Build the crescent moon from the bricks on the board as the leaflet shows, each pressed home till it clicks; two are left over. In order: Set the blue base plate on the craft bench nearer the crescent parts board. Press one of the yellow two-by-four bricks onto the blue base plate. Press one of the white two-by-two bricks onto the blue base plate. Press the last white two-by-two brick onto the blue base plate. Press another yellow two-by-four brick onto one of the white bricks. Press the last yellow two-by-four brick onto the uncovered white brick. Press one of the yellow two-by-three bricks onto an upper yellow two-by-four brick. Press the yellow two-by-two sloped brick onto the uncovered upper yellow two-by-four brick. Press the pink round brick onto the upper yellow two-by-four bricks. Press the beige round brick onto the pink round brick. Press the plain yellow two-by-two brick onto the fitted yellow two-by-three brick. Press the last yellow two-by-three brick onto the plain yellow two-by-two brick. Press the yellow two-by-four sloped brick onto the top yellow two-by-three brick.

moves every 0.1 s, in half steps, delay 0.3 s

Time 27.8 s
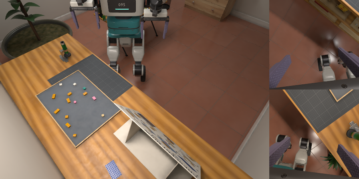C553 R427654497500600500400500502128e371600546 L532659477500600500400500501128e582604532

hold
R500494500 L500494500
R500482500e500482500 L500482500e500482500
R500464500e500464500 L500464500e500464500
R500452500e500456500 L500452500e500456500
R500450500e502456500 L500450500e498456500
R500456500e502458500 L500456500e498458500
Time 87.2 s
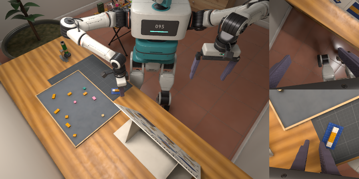C553 R483703399500600500478500598027e421617438 L584642376500600500400500508128e638587428

R484500497
R467500492500498500500
R441500485500490500500
R420502479500482500500
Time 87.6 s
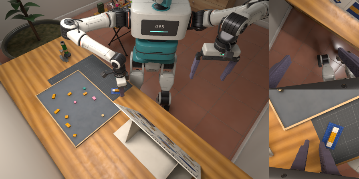C553 R482703399500600500478500598027e420618439 L585642376500600500400500508128e638587428

R405502474500480500500
R398500473500478500500
R397500471500476500500
R397500471499476501500
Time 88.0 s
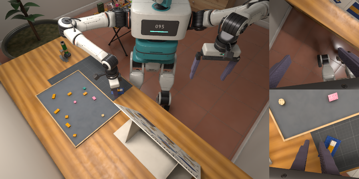C553 R468704395500600500469500595027e414621447 L584642376500600500400500508128e638587428

R398502473500476503500
R398502473500476503500
R397500471499476501500e495500512
R397500471499476501500e499496504
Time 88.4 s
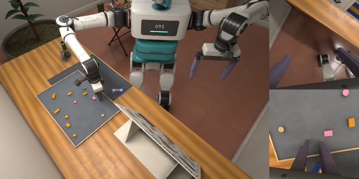C553 R445703389501600500453500588027e409624454 L584642376500600500400500508128e638587428

R397500471499476501500
R398502473500476500500
R397502471499476501500
R399502471500476503500
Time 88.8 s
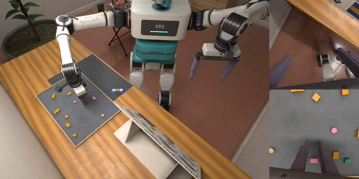C553 R419704382501600500436500577027e409624455 L585642376500600500400500508128e638587428

R404504472500476503500
R414508473499478501500
R437514480499484501500
R464516489500490503500
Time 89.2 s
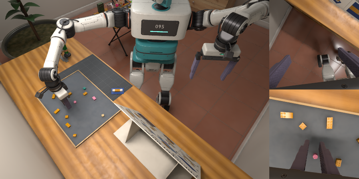C553 R400704376501600501425500566027e412627448 L584642376500600500400500508128e638587428

R487510494
hold
hold
hold
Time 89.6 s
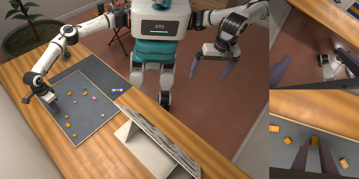C553 R388707373501600501418500558027e417630441 L584642376500600500400500508128e638587428

R499504499
R500510500
R501514499
R501516499
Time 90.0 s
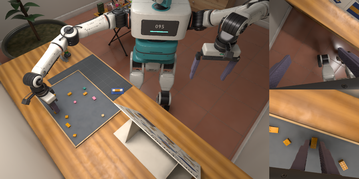C553 R388707373500600500418500558027e417630441 L584642376500600500400500508128e638587428

R501514499
R500510500
R500506500
hold
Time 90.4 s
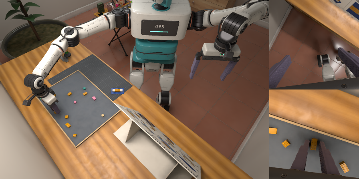C553 R388710373500600500418500558027e417631441 L584642376500600500400500508128e638587428

hold
R500500500500498500473
hold
hold
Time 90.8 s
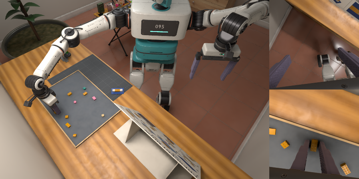C553 R388711373500600500418500558027e417632441 L584642376500600500400500508128e638587428

hold
hold
hold
hold
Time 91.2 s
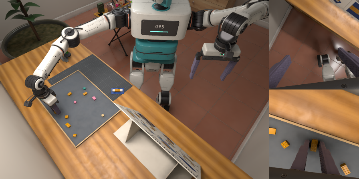C553 R388711373500600500418500557019e417632441 L584642376500600500400500508128e638587428

hold
R501486501500502500500
R507474504500504500500
R532468513500510500500
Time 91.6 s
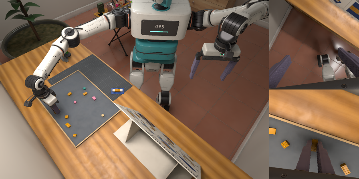C553 R388711373500600500418500557015e417632441 L584642376500600500400500508128e638587428

R559470524500518500500
R580478534499524499500e466470558
R588488539500526497500e473480554
R595496541501528499500
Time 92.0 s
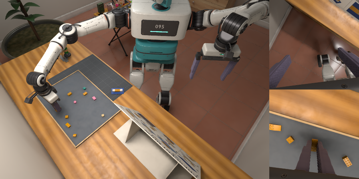C553 R397704376499600500424499565015e413627448 L584642376500600500400500508128e638587428

R595500541501528499500
R594500539501526499500
R594498539501526499500
R595498541501528499500
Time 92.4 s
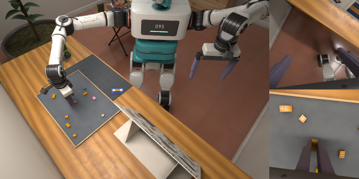C553 R415703384499600499438500578015e407624458 L584642376500600500400500508128e638587428

R594498539500528497500
R594498539500528497500e501494499
R594500539503526497500e506486487
R594500539501526499500e508488483
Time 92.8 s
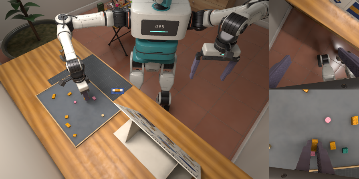C553 R435703393499600499455500589015e406624462 L584642376500600500400500508128e638587428

R594500539501528499500
R593498538501528499500
R593500538501528499500
R587504535500526497500
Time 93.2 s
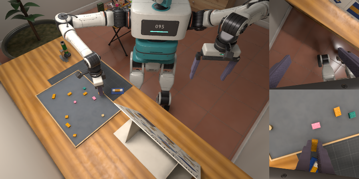C553 R456703402499600500474500597015e408622458 L584642376500600500400500508128e638587428

R577510532500522497500
R552514523501516499500
R529516513501510499500
R512510505500506500500
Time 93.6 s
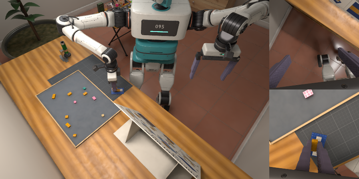C553 R476704410500600500494500600015e413621449 L584642376500600500400500508128e638587428

R501504501500502500500
hold
hold
R499506499
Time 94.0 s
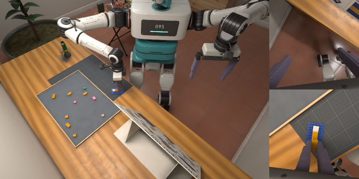C553 R479706411500600500497500600015e414621446 L584642376500600500400500508128e638587428

R499512499
R499514499e504498496
R500512500
hold
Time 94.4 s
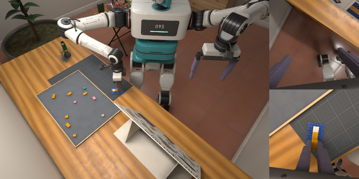C553 R479707411500600500498500600015e414622446 L584642376500600500400500508128e638587428

R500502500
hold
hold
R501510499
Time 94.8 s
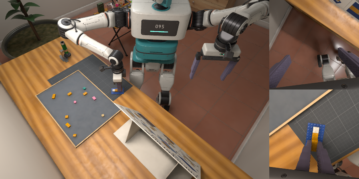C553 R478709411500600500497500600015e415622445 L584642376500600500400500508128e638587428

R501518499
R500526500
R500532500
R499534501
hold
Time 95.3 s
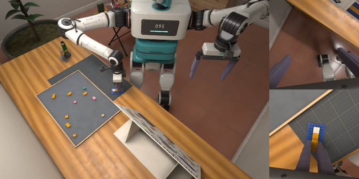C553 R479709411500600500497500600015e415622445 L585641377500600500400500508128e638587428

hold
R500520500
R500510500
R500506500
R500500500500500500512
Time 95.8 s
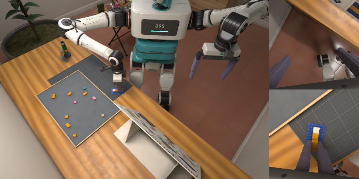C553 R479710411500600500497500600015e415622445 L585642377500600500400500508128e638587428

hold
hold
hold
hold
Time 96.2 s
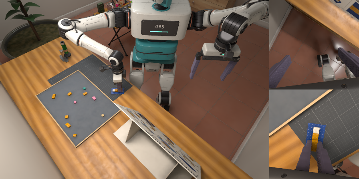C553 R479710411500600500497500600015e415622445 L585642376500600500400500508128e638587428

hold
R497488500
R492474500501502499500
R467472497500514500500
R440478492500528500500
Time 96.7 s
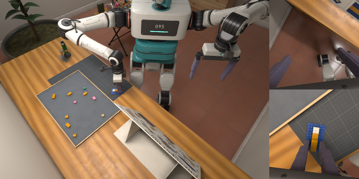C553 R479709411500600500497500600027e414622446 L584641376500600500400500508128e638587428

R425486491500534500500
R419494491500534500500
R416498491501534501500e477508555
R416500491501536501500e483506549
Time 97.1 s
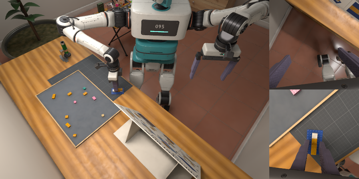C553 R469704410500600500512500599027e409622456 L584642376500600500400500508128e638587428

R416502491499536501500e484510550
R416502491499534501500
R415500490501534501500
R416500489501536501500
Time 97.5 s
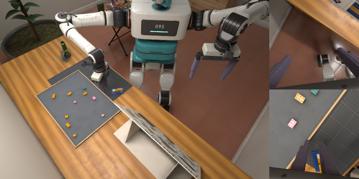C553 R451703408501600500538499593027e404625468 L585642376500600500400500508128e638587428

R416502491499536501500
R416502491499534501500
R416500491499534501500
R417500490499534501500
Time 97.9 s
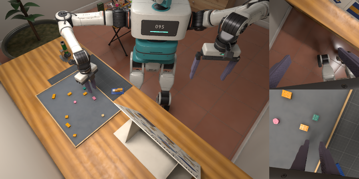C553 R432704406501600501561499579027e403627475 L584642376500600500400500508128e638587428

R417500490501534501500
R416502491501536501500
R416502491499536501500
R417500490499534501500e502494489
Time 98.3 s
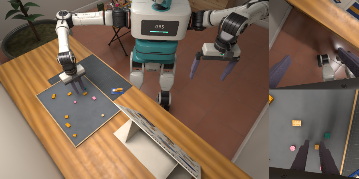C553 R414704404501600500580500560027e402628478 L584642376500600500400500508128e638587428

R417500490500534503500e503490481
R417502490500534503500e505490477
R419506491499534501500
R425508491499532501500
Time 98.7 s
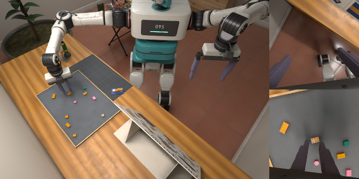C553 R395704402501600500593499537027e402627475 L584641376500600500400500508128e638587428

R447512493499524501500
R470514497500514503500
R487510499
R496504499500502500500
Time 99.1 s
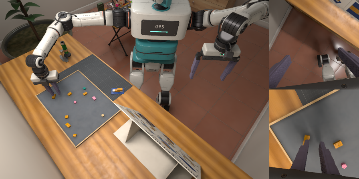C553 R377706400501600500599499511027e404627469 L584642376500600500400500508128e638587428

hold
hold
R500504500
R500508500
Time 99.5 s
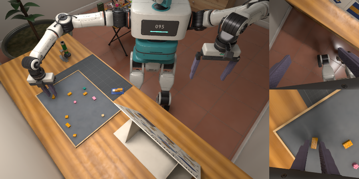C553 R376707399500600500600500508027e404627468 L584642376500600500400500508128e638587428

R501514501
R503516500
R500514500
R500512500
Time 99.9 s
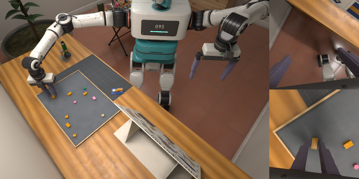C553 R376709399500600500600500508027e404628468 L584642376500600500400500508128e638587428

hold
hold
R500500500500500500473
hold
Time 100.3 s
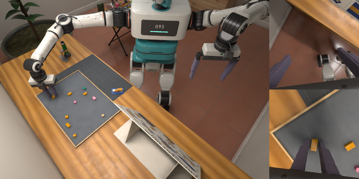C553 R376711400500600500600500508027e404628467 L584642376500600500400500508128e638587428

hold
hold
hold
hold
hold
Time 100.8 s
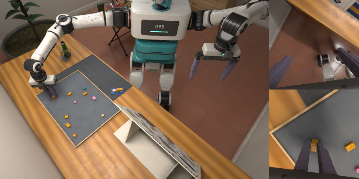C553 R376711400500600500600500508015e404628467 L584642376500600500400500508128e638587428

hold
R503484500500498500500
R510470501500494500500
R534468504500482500500
R561472507500470500500
R575480509500464500500
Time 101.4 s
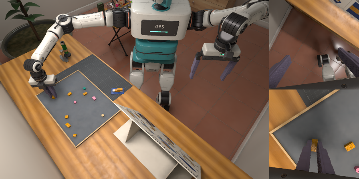C553 R376709399500600500600500509015e404628469 L584642376500600500400500508128e638587428

R583490510500464500500
R584498511501464499500
R584500509501462499500
R584500509501462499500
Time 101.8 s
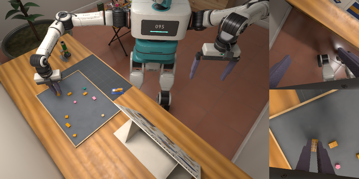C553 R390704401499600499595501532015e402628476 L585642376500600500400500508128e638587428

R585498510501462499500
R584498511501462499500
R583498510500462497500
R584500509500462497500e504492487
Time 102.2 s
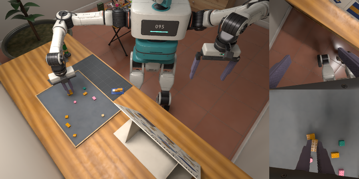C553 R409703403499600500582501557015e402628478 L584642376500600500400500508128e638587428

R584500509501464499500e503486481
R584498509501464499500
R583500510501462499500
R584498509500462500500
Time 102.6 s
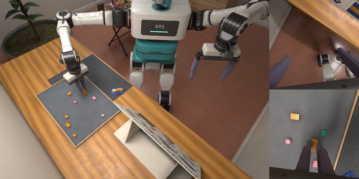C553 R427703406500600500562500579015e402627475 L584642376500600500400500508128e638587428

R585498510500462500500
R584500511500462497500
R583500510500464497500e516484455
R581504509501464499500e520484445
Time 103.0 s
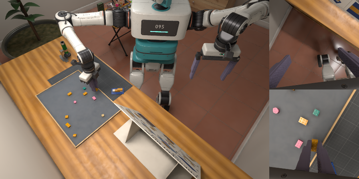C553 R446703408499600500537501593015e404625468 L584642376500600500400500508128e638587428

R577508508501466499500e524486444
R557514506500474497500
R531516504499482499500
R514510502
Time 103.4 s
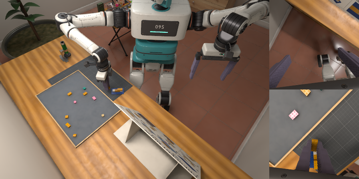C553 R464703410499600500509500600015e409621456 L584641376500600500400500508128e638587428

R503504500500498500500
hold
R500500500
hold
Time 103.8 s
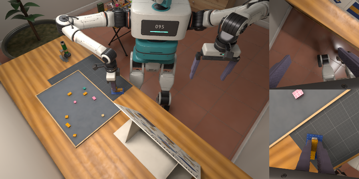C553 R470706411500600500498500600015e410622453 L584642376500600500400500508128e638587428

hold
R500502500
R500506500
R500510500
R500512500
R500512500
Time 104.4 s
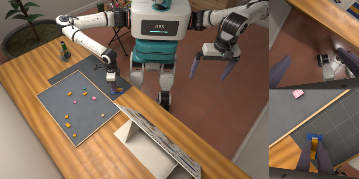C553 R470706411500600500498500600015e410622453 L584642376500600500400500508128e638587428

R500508500
hold
hold
R504508501
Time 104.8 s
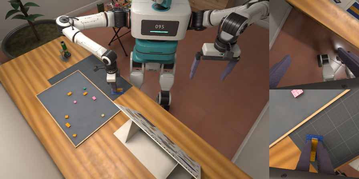C553 R470709411500600500498500600015e411623452 L584642376500600500400500508128e638587428

R506514503
R501518501
R499524501
R497528500
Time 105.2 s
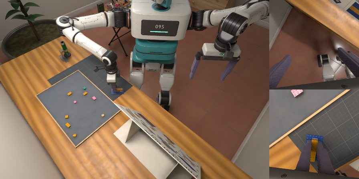C553 R471709411500600499498501600015e411623452 L585641376500600500400500508128e638587428

R497530500
R497532500
hold
hold
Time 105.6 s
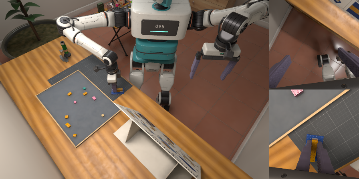C553 R471710411500600499498501600015e411623452 L585641377500600500400500508128e638587428

R497520500
R499512501
R499506501
R497500500500500500512
hold
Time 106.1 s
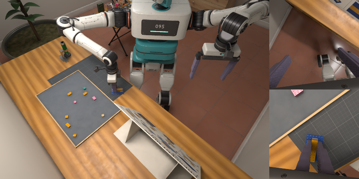C553 R471710411500600499498501600015e411623452 L585642376500600500400500508128e638587428

R500500500
hold
hold
hold
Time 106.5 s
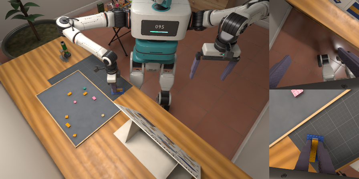C553 R471710411500600499498501600027e411623452 L584641376500600500400500508128e638587428

R497486500
R490472499500496500500
R464472495501482499500
R437480492500470500500
R423490490500464500500
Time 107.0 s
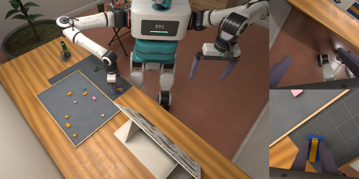C553 R470707411500600499498501600027e410623453 L584642376500600500400500508128e638587428

R419496488501462501500e484504545
R420498487501462501500
R420500487500462500500
R420504490499462501500
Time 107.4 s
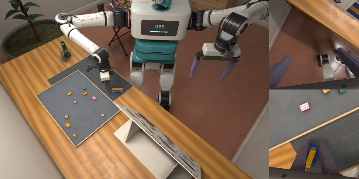C553 R456704409501600500475500597027e405624464 L584641376500600500400500508128e638587428

R420504490499462501500
R422506488499462501500
R426508490500464503500
R444512493501472501500
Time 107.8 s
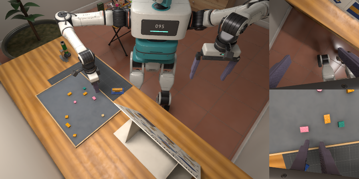C553 R439704406501600500448500586027e403626473 L584642376500600500400500508128e638587428

R467516495500480500500
R486512498499490501500
hold
hold
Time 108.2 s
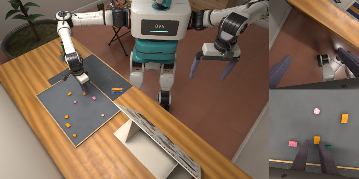C553 R425706404501600500430500571027e402628475 L584642376500600500400500508128e638587428

R500506500
R499516499
R500520500
R500518500
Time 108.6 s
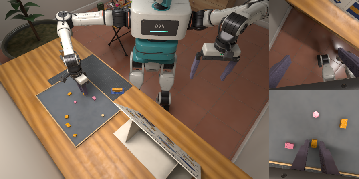C553 R424707404500600500428500569027e402628475 L585642376500600500400500508128e638587428

R500510500
hold
hold
R500500500500500500473
